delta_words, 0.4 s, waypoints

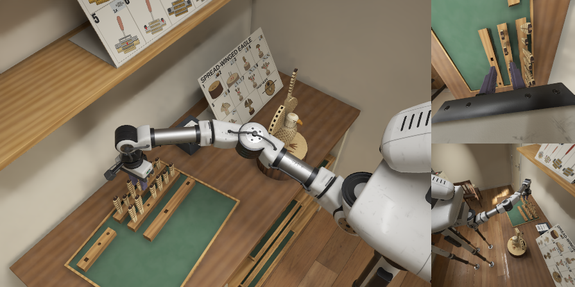R -261 1152 770, 1 100 -1, -85 2 52, 28. Base. Camera 2209, -1 78 63, 100 1 0

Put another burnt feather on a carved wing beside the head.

R left 16 down 35 near 8 tipaway 1 tipleft 1 B500500500
